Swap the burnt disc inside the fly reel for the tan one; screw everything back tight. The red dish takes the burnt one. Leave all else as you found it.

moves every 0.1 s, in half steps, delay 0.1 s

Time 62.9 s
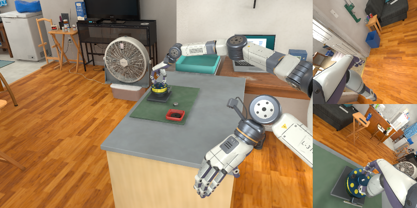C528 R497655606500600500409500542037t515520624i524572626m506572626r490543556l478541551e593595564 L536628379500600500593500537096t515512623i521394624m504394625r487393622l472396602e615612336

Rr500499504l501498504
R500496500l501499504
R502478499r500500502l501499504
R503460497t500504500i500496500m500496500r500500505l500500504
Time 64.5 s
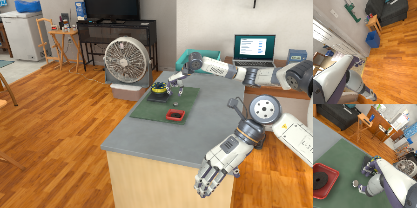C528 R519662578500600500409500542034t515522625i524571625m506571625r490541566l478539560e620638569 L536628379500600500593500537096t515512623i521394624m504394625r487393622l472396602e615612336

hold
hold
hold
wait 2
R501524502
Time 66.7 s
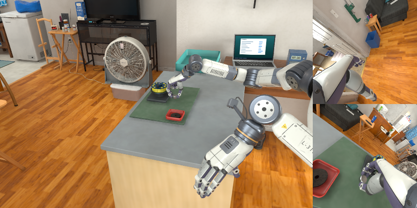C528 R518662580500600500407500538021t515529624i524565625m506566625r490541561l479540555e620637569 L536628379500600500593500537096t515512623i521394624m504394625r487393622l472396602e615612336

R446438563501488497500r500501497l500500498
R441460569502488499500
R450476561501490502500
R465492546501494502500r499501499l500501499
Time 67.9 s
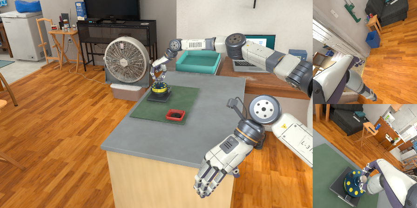C528 R496649606500600501402500522021t515529624i524565625m507566625r490543556l478542551e591592562 L536628379500600500593500537096t515512623i521394624m504394625r487393622l472396602e615612336

hold
hold
hold
R500502500
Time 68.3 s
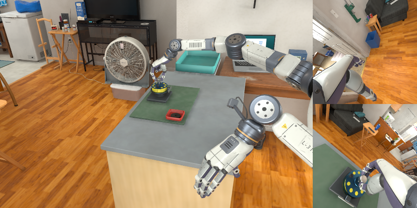C528 R496649606500600500402500522021t515529624i524565625m507566625r490543556l478542551e591592562 L536628379500600500593500537096t515512623i521394624m504394625r487393622l472396602e615612336

hold
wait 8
R500498500
hold
hold
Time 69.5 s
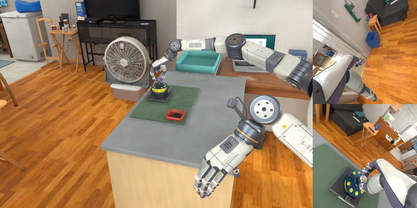C528 R496649606500600500402500522021t515529624i524565625m507566625r490543556l478542551e591592563 L536628379500600500593500537096t515512623i521394624m504394625r487393622l472396602e615612336

hold
R503508501
R504516500
R503520501
R501518502
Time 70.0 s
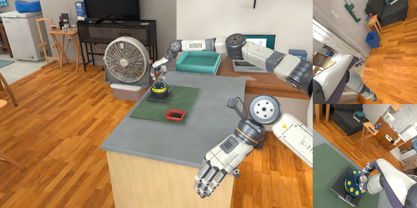C528 R497651606500600500402500522021t515529624i524565625m507566625r490543556l478542551e592593563 L536628379500600500593500537096t515512623i521394624m504394625r487393622l472396602e615612336

hold
R500504500
hold
hold
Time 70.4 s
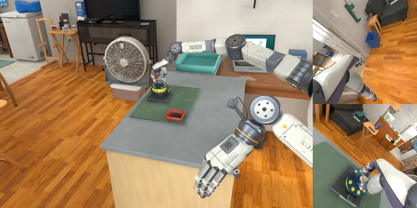C528 R497653606500600500402500522021t515529624i524565625m507565625r490543556l478542551e592594563 L536628379500600500593500537096t515512623i521394624m504394625r487393622l472396602e615612336

R500504500500516500500
R500504500500530500500
R501504502498530501500
R501504502499528498500
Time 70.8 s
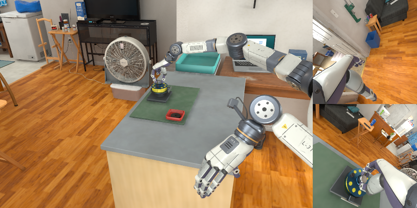C528 R497653606499600500406499535021t515529624i524565625m507566625r490543556l478542551e593592564 L536628379500600500593500537096t515512623i521394624m504394625r487393622l472396602e615612336

R500504500499530498500
R500504500500534500500t501509498i499497499m500495498
R498504501500528500500t500503500i500499500m500498500
R497504503500516500500t500499500i500501500m500501500
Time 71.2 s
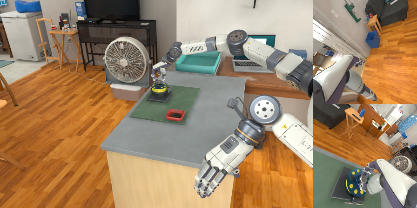C528 R497653606499600500416499554021t515529624i524565625m507566625r490543556l478542551e593588563 L536628379500600500593500537096t515512623i521394624m504394625r487393622l472396602e615612336

R498504520t500497500i500503500m500503500
R495504535i500504500m500504500
R478504505i500502500m500503500
R465502461t500503499i500501500m500501500
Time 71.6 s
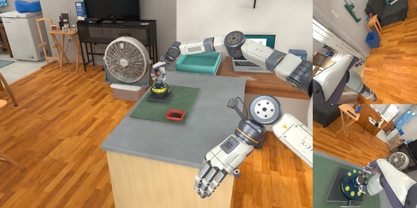C528 R496653610500600500419500558031t514522625i524568625m507569625r490543556l478542551e590590561 L536628379500600500593500537096t515512623i521394624m504394625r487393622l472396602e615612336

R482498443500502500500t504505499
R511498454t506510499
R532500493500500500500t502503500r500499502l500499502
R536500528t500499500i500501500r500499504l500499503
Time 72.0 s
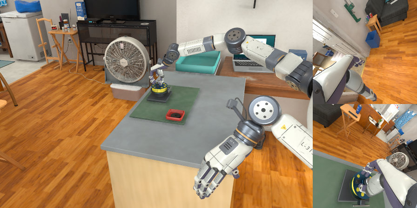C528 R495653600500600500419500559028t515526624i524568625m507569625r490543556l478542551e590585560 L536628379500600500593500537096t515512623i521394624m504394625r487393622l472396602e615612336

R534502544
R530502544m499494498
R508502534i499496500m499495499r500500502l500500502
R484500524i499494499m500499500
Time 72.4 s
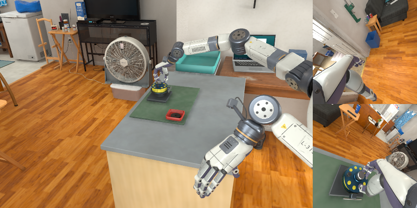C528 R501653609500600500419500558032t515524624i525572626m507569625r490542560l478541554e596588565 L536628379500600500593500537096t515512623i521394624m504394625r487393622l472396602e615612336

R466500506r500500502
R453502472i499500500m500501500r500500502l500500502
R459502446i500501500
R489498444r500500502e506464498
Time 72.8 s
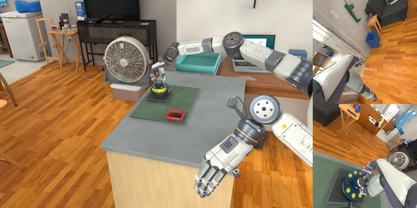C528 R494653607501600500419500559036t509517624i524568625m506569625r490541562l478540556e588590560 L536628380500600500593500537096t515512623i521394624m504394625r487393622l472396602e615612336

R517500464t505508500r500500502l501500501e536464517
R534500503t501502500l501500501e542488527
R538500532r500500502e535506526
R537502545r500499501l500499501e525512522
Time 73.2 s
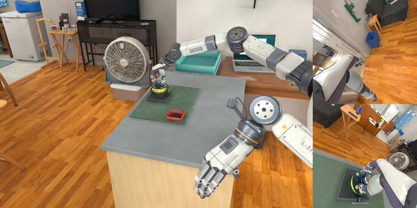C528 R497653602499600500419499558032t515525624i524569625m507574626r490541564l478540557e592585562 L536628379500600500593500537096t515512623i521394624m504394625r487393622l472396602e615612336

R527502543m499493498r500499501e512512512
R501502532m500497499r500499501
R477500523i499494500m500499500l501500501
R462502497i499498500l501500501
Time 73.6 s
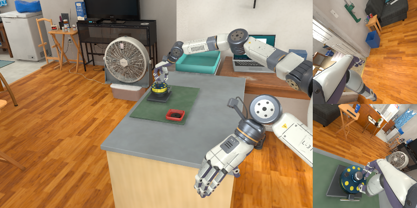C528 R500653610500600500419500558030t515525624i524570625m506569625r490540566l478539558e594587564 L536628379500600500593500537096t515512623i521394624m504394625r487393622l472396602e615612336

R453502462i499500500
R467498444i500501500m500501500
R496498445t507506500
R525502476t504505500e537466519
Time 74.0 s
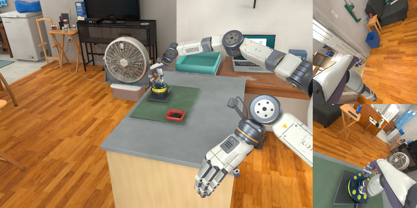C528 R493653603500600500419500558032t514522624i523569625m506569625r490540566l479539559e587588558 L536628379500600500593500537096t515512623i521394624m504394625r487393622l472396602e615612336

R536500513t501501500
R536500537
R535504546m499496499
R519502540t499500500m499493499
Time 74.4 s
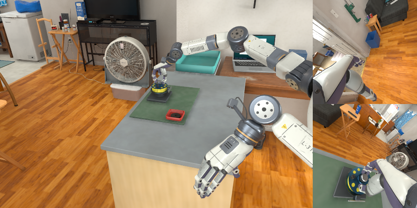C528 R499653605499600500419499558033t516524624i525573626m507573626r490540566l479539559e594584563 L536628379500600500593500537096t515512623i521394624m504394625r487393622l472396602e615612336

R493502529i499494499m500497500
R470500517m500499500
R457502486i500499500m500501500
R454502455m500501500e461490465
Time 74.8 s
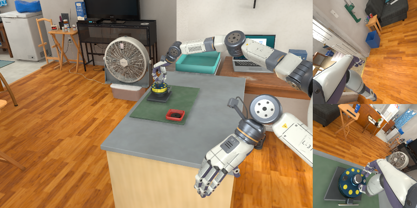C528 R497653611500600500419500559029t515524624i524568625m506568625r490540566l479539559e590589561 L536628379500600500593500537096t515512623i521394624m504394625r487393622l472396602e615612336

R476498441
R507498451t508508500
R531500486
R537500521t501501500
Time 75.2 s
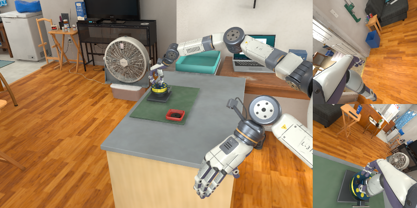C528 R494653601500600500419500558030t515524624i524569625m506569625r490540566l479539559e588584559 L536628379500600500593500537096t515512623i521394624m504394625r487393622l472396602e615612336

R535502541
R533504547m499494499e521512517
R511502536m500494499e496516502
R485502526m500499500
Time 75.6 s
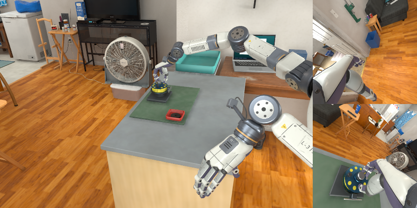C528 R501653608499600500419500558032t516525624i525573626m506569625r490540566l479539559e595584563 L536628379500600500593500537096t515512623i521394624m504394625r487393622l472396602e615612336

R465500511
R456502478
R461502450
R486498443
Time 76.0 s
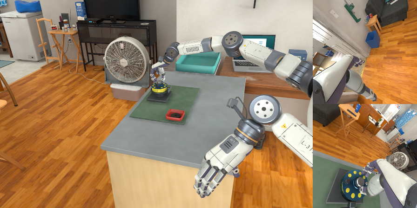C528 R495653608501600500419501558036t509518625i524569625m506569625r490540566l479539559e587589559 L536628380500600500593500537096t515512623i521394624m504394625r487393622l472396602e615612336

R515500459t506508499
R531500497t501503500
R536500528t500501500
R536502543
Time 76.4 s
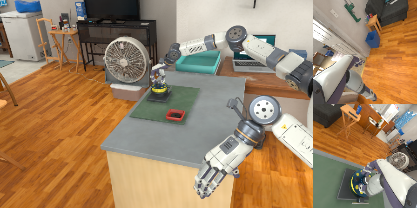C528 R497653602499600500419499558031t516525624i524569625m507574627r490540566l479539559e591583560 L536628379500600500593500537096t515512623i521394624m504394625r487393622l472396602e615612336

R528504538m499494498
R499502513t500499500m500496498
R472502490i498494499m500499500
R471500484i499495499
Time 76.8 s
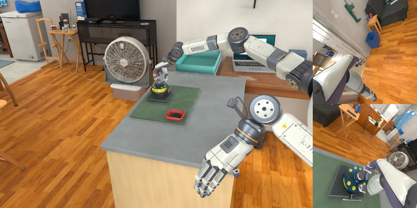C528 R499653608499600500419500559030t515525624i524571626m506569625r490540566l479539559e594586563 L536628380500600500593500537096t515512623i521394624m504394625r487393622l472396602e615612336

Ri500498500m500501501
Ri500501500
hold
Ri500501500
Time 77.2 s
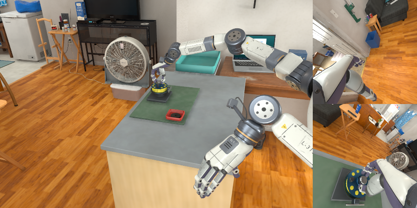C528 R496653606500600500419500558030t515524624i524568625m506569626r490540566l479539559e591586561 L536628379500600500593500537096t515512623i521394624m504394625r487393622l472396602e615612336

hold
R498502512
R501500532
R488500518
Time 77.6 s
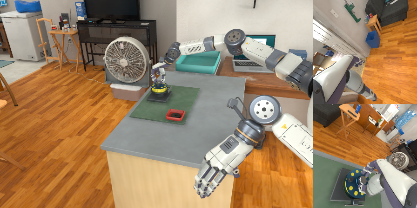C528 R496653608500600500419500558032t516522625i524569625m506569626r490540566l479539559e590587561 L536628379500600500593500537096t515512623i521394624m504394625r487393622l472396602e615612336

R468502477t499504500
R472500447t500505499
R499498444t505509499
R525500478
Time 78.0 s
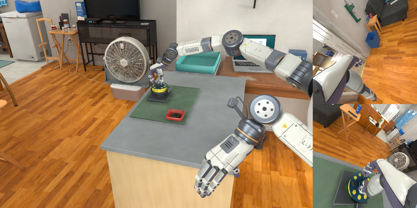C528 R493653603500600500419500558032t514523625i524569625m506569626r490540566l479539559e587587558 L536628379500600500593500537096t515512623i521394624m504394625r487393622l472396602e615612336

R537500515t501501500
R536502539
R535504546t500499500m499495498
R517502539t500499500m499494498
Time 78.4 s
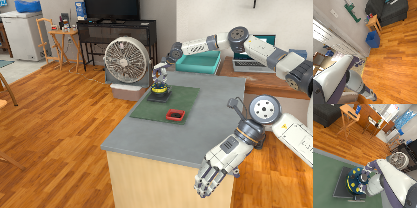C528 R499653606499600500419499558033t515525624i525573626m506572626r490540566l479539559e594585563 L536628379500600500593500537096t515512623i521394624m504394625r487393622l472396602e615612336

R490500528i499494499m500498499
R469500514
R455502482i500499500m500501500
R455502452i500501500
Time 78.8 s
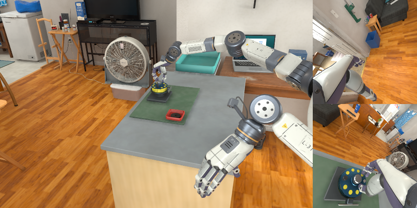C528 R497653611500600500419500559030t514524624i524568625m506569625r490540566l479539559e591589561 L536628379500600500593500537096t515512623i521394624m504394625r487393622l472396602e615612336

R479498442
R506496449t511507500e528456510
R530500489t504504500
R536500523t501501500
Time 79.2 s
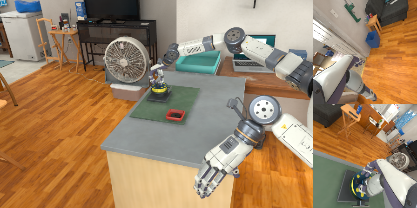C528 R495653601500600500419500558031t516524624i524569625m506570625r490540566l479539559e589585559 L536628379500600500593500537096t515512623i521394624m504394625r487393622l472396602e615612336

R536502543t499500500m500499500
R533504547m500494499
R509502535i499497500m500494499
R482500523i499494499m500499500
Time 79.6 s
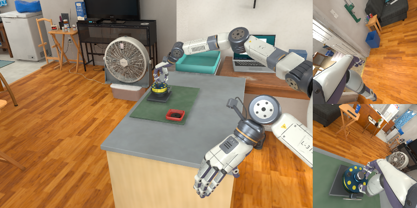C528 R501653609500600500419500558032t515524624i524572626m506570625r490540566l479539559e596586564 L536628380500600500593500537096t515512623i521394624m504394625r487393622l472396602e615612336

R466502508i500498500
R457504477
R461500450
R483496442
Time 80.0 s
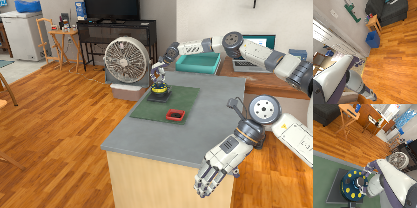C528 R495654608501600500419500559035t507519624i524569625m506569625r490540566l479539559e588590559 L536628380500600500593500537096t515512623i521394624m504394625r487393622l472396602e615612336

R511496456t510508500
R533500495t503504500
R537502530t501501500
R535502546t499500500
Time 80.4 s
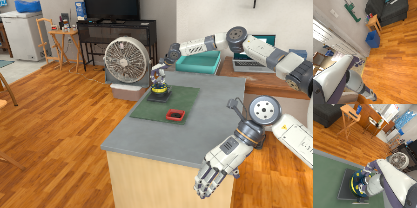C528 R496653602499600500419499558031t516525624i524569625m507573626r490540566l479539559e592584561 L536628379500600500593500537096t515512623i521394624m504394625r487393622l472396602e615612336

R528504540t499499500m499494499
R499502513
R474500490502496499500t500501500i499496499
R472500482500484500500t499500500i499496499
